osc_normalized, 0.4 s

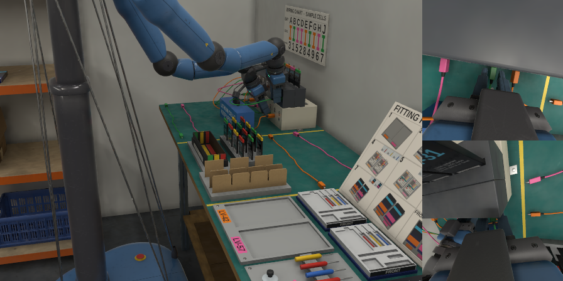R 654 96 129, 19 29 -94, -7 -95 -31, 24. L 658 201 47, 44 -3 -90, -7 -100 0, 24. Base. Camera -121 -1540 622, 28 89 -35, 95 -30 -1

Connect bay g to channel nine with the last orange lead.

[-0.013, -0.012, 0.036, 0.001, 0.001, -0.026, 0.49, -0.017, 0.003, 0.035, 0.000, 0.001, 0.028, 0.50, -0.002, 0.000, 0.000]
